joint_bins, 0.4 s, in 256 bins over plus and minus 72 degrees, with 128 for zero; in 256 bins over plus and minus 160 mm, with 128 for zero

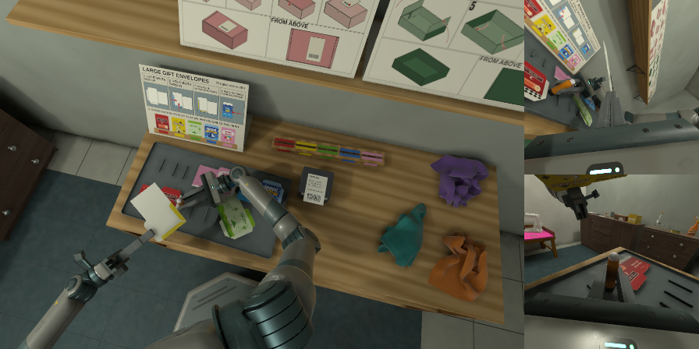R joints 12 25 -21 81 -76 70 -91, 531 -96 48, 9 96 -26, 100 -9 0, 22. L joints 13 43 -55 112 -25 26 131, 429 5 194, 22 -97 11, -34 2 94, 0. Torso joints 821. Base. Camera 137 -239 1131, 31 -17 -93, -45 -89 1

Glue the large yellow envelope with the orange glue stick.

129 133 129 139 131 131 155 1 128 128 128 128 128 128 128 0 128 128 128 128
